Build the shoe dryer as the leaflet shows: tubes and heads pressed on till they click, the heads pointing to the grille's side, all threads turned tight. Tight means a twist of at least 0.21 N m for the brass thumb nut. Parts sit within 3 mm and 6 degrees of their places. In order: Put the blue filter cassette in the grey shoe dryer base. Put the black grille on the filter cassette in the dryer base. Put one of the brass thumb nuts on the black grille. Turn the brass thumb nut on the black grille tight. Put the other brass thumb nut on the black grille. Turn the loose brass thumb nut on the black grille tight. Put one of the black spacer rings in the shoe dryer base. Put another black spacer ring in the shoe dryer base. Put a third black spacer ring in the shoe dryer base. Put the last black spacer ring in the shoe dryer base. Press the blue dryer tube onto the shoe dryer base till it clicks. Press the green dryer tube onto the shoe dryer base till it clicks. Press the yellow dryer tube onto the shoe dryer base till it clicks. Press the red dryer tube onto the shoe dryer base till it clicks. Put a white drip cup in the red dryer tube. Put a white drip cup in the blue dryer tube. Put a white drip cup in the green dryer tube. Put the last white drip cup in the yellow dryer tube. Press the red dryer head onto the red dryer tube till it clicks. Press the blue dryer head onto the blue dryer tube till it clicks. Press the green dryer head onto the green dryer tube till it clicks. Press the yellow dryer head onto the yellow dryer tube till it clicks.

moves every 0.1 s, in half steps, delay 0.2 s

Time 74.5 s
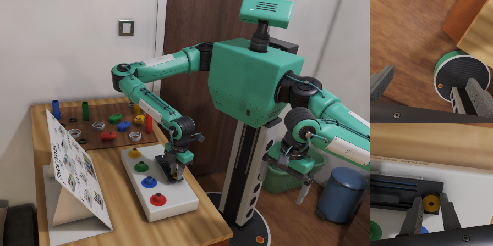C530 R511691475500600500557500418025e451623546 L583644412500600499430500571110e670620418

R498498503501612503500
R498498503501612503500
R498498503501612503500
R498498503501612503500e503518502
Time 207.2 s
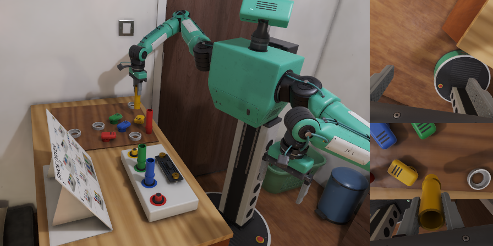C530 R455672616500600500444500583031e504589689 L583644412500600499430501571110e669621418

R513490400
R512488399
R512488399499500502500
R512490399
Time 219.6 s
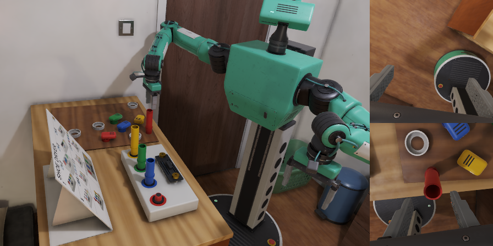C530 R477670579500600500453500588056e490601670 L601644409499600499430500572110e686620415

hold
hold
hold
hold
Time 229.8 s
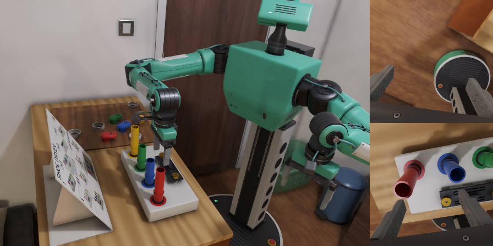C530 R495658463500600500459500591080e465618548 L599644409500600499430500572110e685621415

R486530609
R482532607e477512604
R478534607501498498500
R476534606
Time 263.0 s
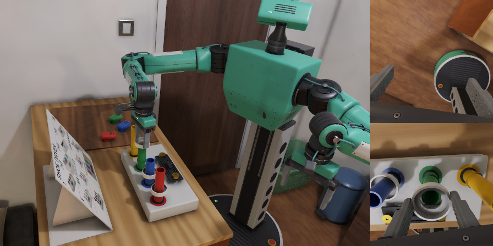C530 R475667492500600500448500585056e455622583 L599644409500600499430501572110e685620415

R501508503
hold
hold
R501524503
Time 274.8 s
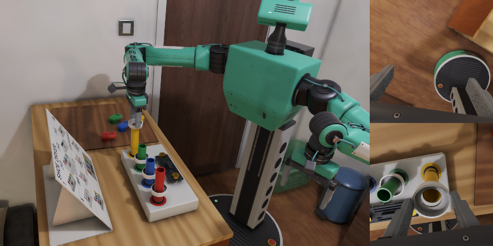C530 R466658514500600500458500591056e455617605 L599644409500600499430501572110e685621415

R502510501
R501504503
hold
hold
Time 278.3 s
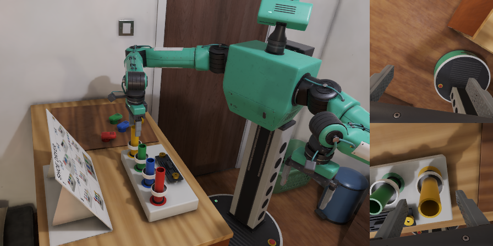C530 R465665515500600500458500591072e455620607 L599644409500600499430501572110e685620415

R453484553500508500500e508482548
R448504560501508498500
R447520559500508500500
R448542557500508500500
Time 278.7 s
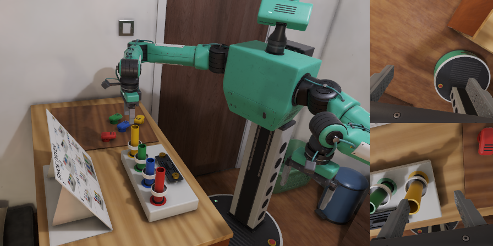C530 R457658524500600500463500593067e456615615 L599644409500600499430500572110e685621415

R449558558500508500500
R451566556500508500500
R449566555500508500500
R452566555500508500500
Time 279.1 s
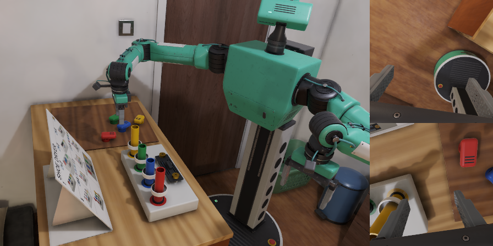C530 R445668536500600500469500595067e460617627 L599644409500600499430501572110e685621415

R452566555500508500500
R453562553499508502500
R455558550499508502500
R465548541502506501500e505500510
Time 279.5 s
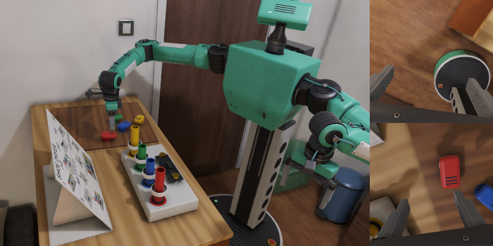C530 R435682546501600500474500596067e464619635 L599644409500600499430501572110e685621415

R474534531502504501500
R486516515
hold
R502498501
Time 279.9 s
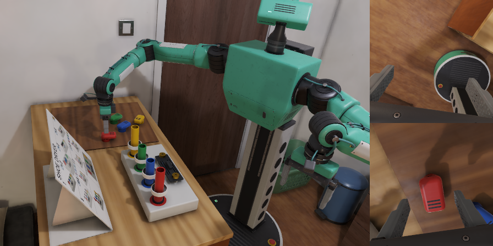C530 R426693556500600500478500598067e465619638 L599644409500600499430501572110e685620415

hold
R502502501
R501522498
R499544497500502500500
R498548499
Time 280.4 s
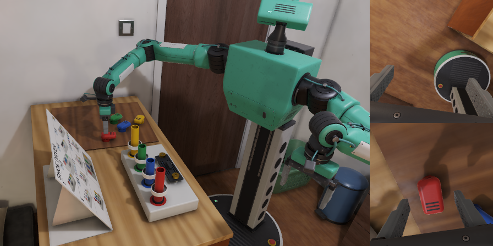C530 R426694556500600500478500598067e465619638 L599644409500600499430501572110e685620415

R503540499
R502524501
R502508501
R502500501
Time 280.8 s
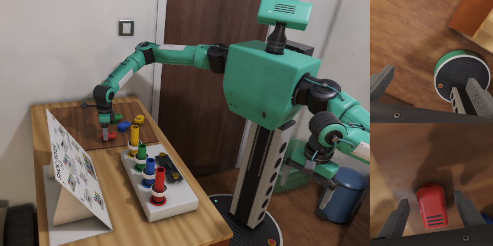C530 R426703555500600501479500598067e465623636 L599644409500600499430501572110e685620415

R502498501500500500460
R502498501500500500460
R502498501500500500460
R502498501500500500460
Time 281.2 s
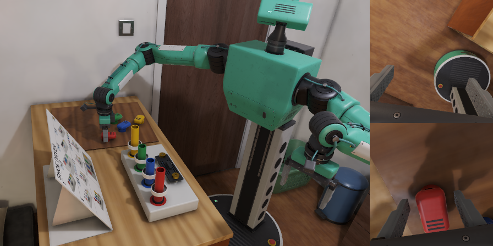C530 R426705556500600500479500598067e465623636 L599644409500600499430501572110e685620415

R502498501500500500490
R502498501499500502490
R502498501499500502490
hold
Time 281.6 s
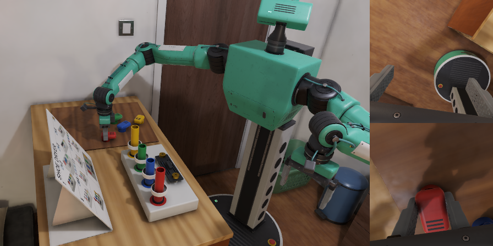C530 R426705555500600500479500598040e465623636 L599644409500600499430501572110e685620415

hold
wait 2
R501476487
R504452467500498500500
R509446440500496500500
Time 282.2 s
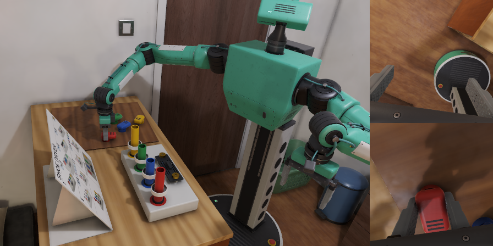C530 R426704555500600500479500598040e465623636 L599644409500600499430501572110e685620415

R513452416500496500500
R516454404500496500500e472504424
R521452400500496500500e474502417
R526454403500496500500e477498417
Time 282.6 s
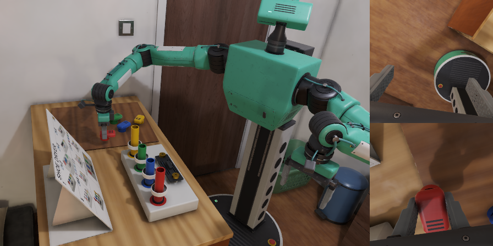C530 R427693540500600500477500597040e461624628 L599644409500600499430501572110e685620415

R529456405500496500500e480498415
R533454405499494502500
R539454404
R541458408500496500500
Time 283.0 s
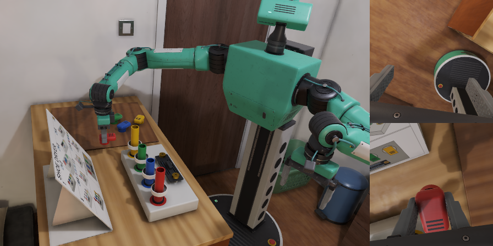C530 R433684519500600500474500596040e457623611 L599644409500600499430501572110e685621415

R545458410500494500500
R550458413
R554458414499496502500e503486412
R559460417499494502500e506484414
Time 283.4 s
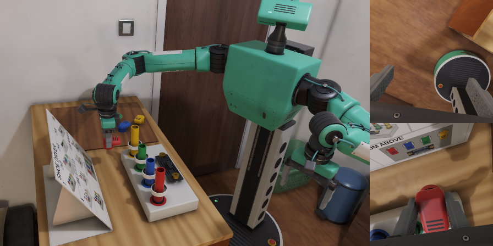C530 R442675498500600500470500595040e455623592 L599644409500600499430501572110e685620415

R564460420498494499500e511486415
R567462424498496499500e515490415
R570462426500496500500e519484417
R575464429500494500500
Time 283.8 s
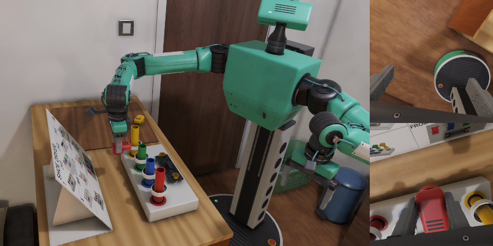C530 R456666479500600500466500594040e456620574 L599644409500600499430501572110e685620415

R577464433
R580464437498496499500
R582466441497494501500
R584470444499494502500
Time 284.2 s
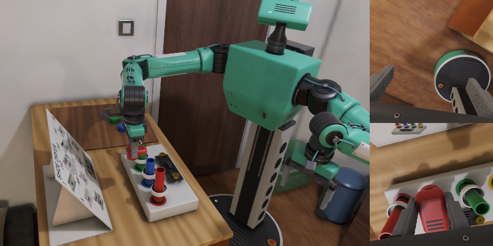C530 R472659463500600500464500593040e461616557 L599644409500600499430501572110e686620415

R584480449500496500500e537486429
R569496461500496500500
R549508474
R525506490
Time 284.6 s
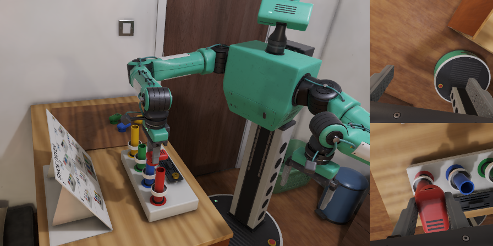C530 R490654450500600500460500592040e468614541 L599644409500600499430501572110e685620415

hold
R501498503
hold
hold
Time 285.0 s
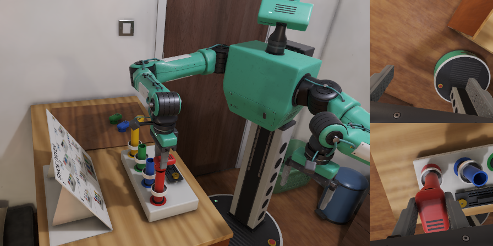C530 R495655448500600500459500591040e471614537 L599644409500600499430501572110e685621415

R502502504508500503500
R507508504513500506500
R505510503513500506500
R501510503508500505500
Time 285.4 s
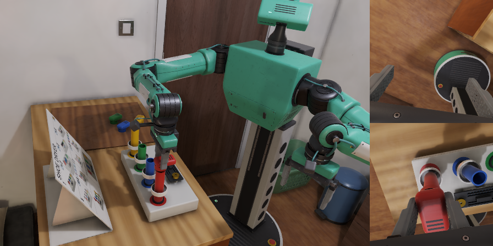C530 R496656448499600504459496591040e472614536 L599644409500600499430501572110e685621415

R501510503
R500508504
R499504506
R499502506
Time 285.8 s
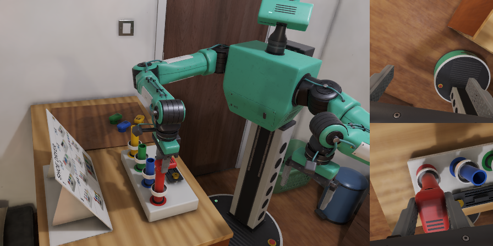C530 R496658448496599509460490591040e474614532 L599644409500600499430500572110e685621415

R497502508
R497502508498500499500
R499502506493500496500
R500502504487500494500
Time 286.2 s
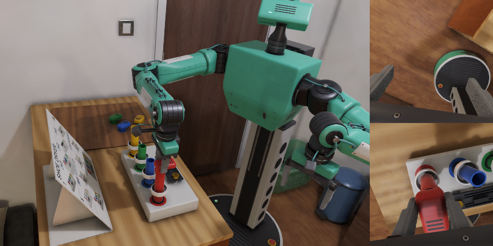C530 R496659448496600509459490591040e474615533 L599644409500600499430500572110e685621415

R500504504489500495500
R501504503492500495500
hold
hold
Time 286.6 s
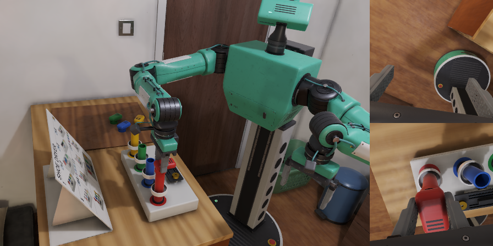C530 R496660449499600501459499591040e471617537 L599644409500600499430501572110e685621415

hold
R501508503
R501512503
R501518503
R501524503
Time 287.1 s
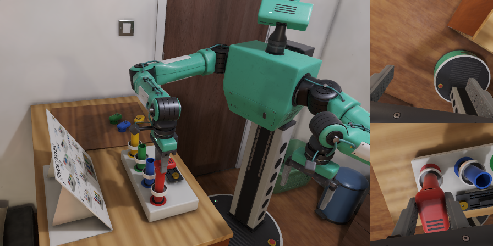C530 R496660449500600500459500591040e471617538 L599644409500600499430500572110e685621415

R501526503
R501532503
R501534503
R501530503
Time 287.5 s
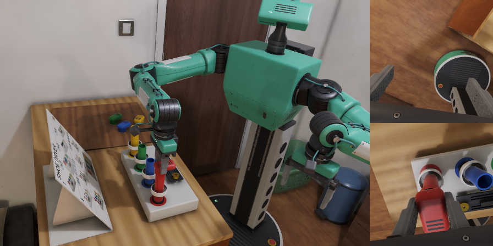C530 R495661449500600499459500591040e471618538 L599644409500600499430501572110e685621415

hold
hold
R501516503e501500498
R501502503
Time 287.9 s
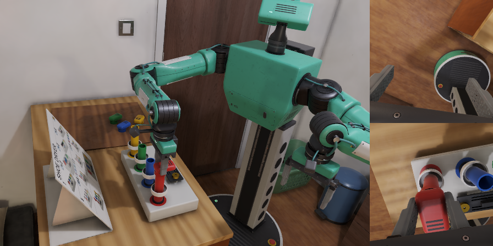C530 R495662449500600500459501591040e471619538 L599644409500600499430501572110e685621415

R501498503
R502494504
hold
hold
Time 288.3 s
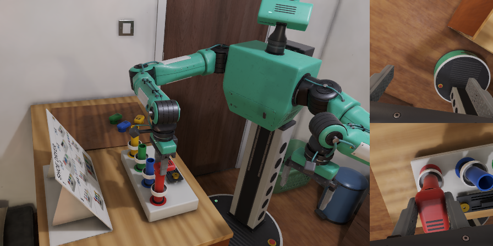C530 R495662449500600500459500591040e471618538 L599644409500600500430500572110e685621415

R501494503500500500516
hold
R501496503
hold
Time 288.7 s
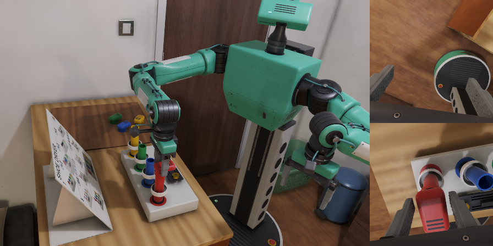C530 R496662448500600500459500591056e471618538 L599644409500600499430500572110e685620415

hold
hold
hold
hold
hold
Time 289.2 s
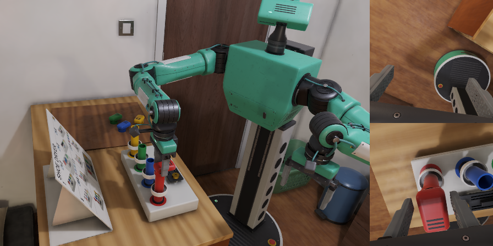C530 R496662448500600500459500591056e471618538 L599644409500600499430500572110e685620415

R499470506
R497446512
R488450530499496502500
R479470553500494500510
R468488577500492500500
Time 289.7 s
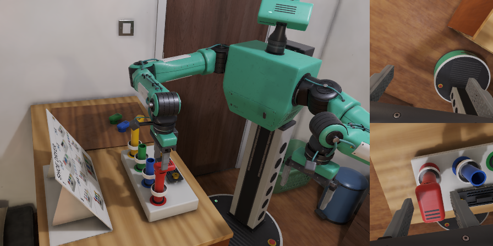C530 R495655450500600500459500591056e470615538 L599644409500600499430500572110e685620415

R460498593500488500500e459500580
R458502601501488498500
R460504602501488498500
R461508600500488500500
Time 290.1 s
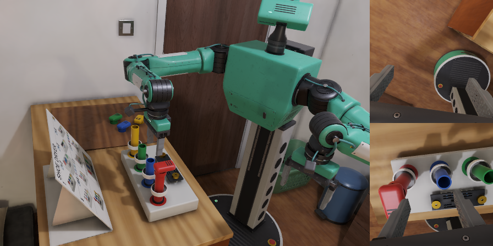C530 R488652467500600500452500588066e462614552 L599644409500600499430500572110e685620415

R459506599500488500500
R458506601501488498500
R458508601503488499500e487502603
R458508601502486501500e494498600
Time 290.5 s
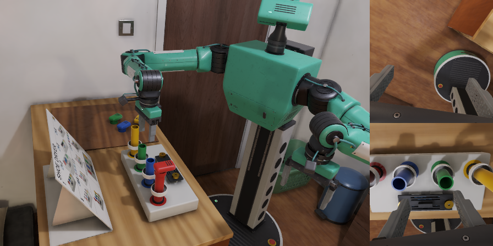C530 R480654486500600499445500584066e456616574 L599644409500600499430500572110e686620415

R461506600500488500500e500498602
R461506600501488498500e505494605
R459506599501488498500
R459508599501488498500
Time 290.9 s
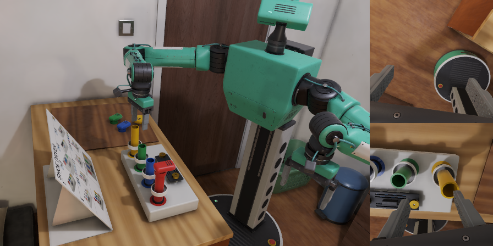C530 R469656510500600499437500577066e454616598 L599644409500600499430500572110e686620415

R461514596501488498500
R464528591500488500500
R465546586500490500500
R467554583500490500500
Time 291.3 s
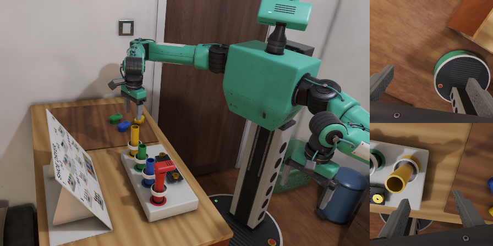C530 R460659531500600500430501571066e458615621 L599644409500600499430500572110e685621415

R468558581502490501500
R468558581500490500500
R467556583500490500500
R467556583500490500500
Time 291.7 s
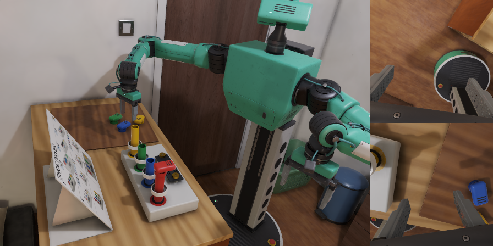C530 R454670547500600500425500566066e466615640 L599644409500600499430501572110e685621415

R468558581500490500500
R469556580500490500500
R472552575500490500500
R476542561500492500500
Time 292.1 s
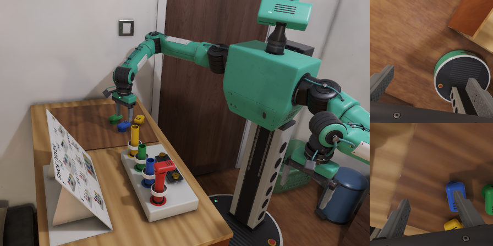C530 R445684568500600500419500559066e474612653 L599644409500600499430501572110e685621415

R481530545
R491516525500498500500
hold
R502498501
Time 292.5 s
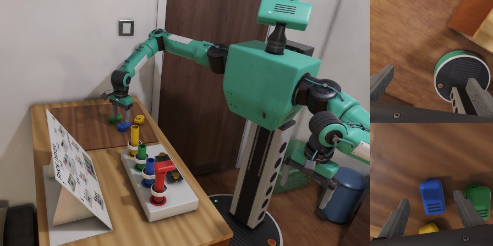C530 R440693580500600500417500555066e479610659 L599644409500600499430501572110e685621415

hold
hold
hold
R503498499
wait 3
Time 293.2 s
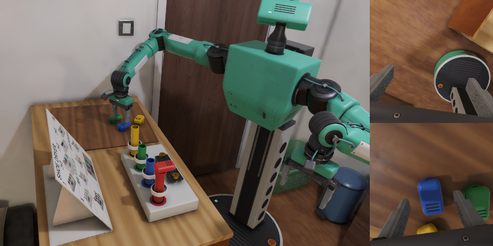C530 R440693580500600500416500555066e479610660 L599644409500600499430501572110e685621415

R504524500
R507548500500502500500
R506550501
R503540502
